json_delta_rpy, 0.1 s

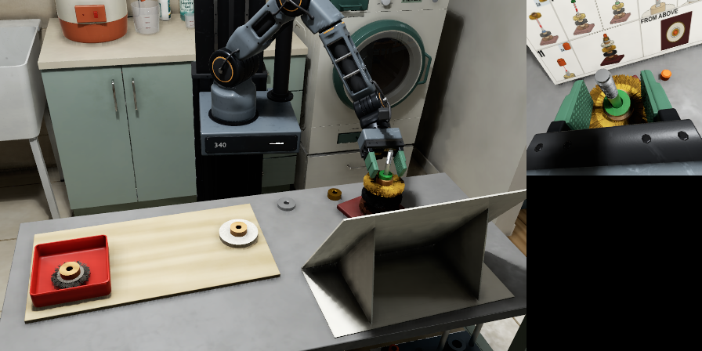R 520 335 147, 91 2 -42, 2 -100 1, 60. Camera 1489 -114 814, -82 12 -57, 12 99 4

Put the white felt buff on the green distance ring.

{"arm": {"position": {"x": -10.5, "y": -2.3, "z": 10.1}, "rotation": {"roll": 0.1, "pitch": -0.1, "yaw": -0.3}}}
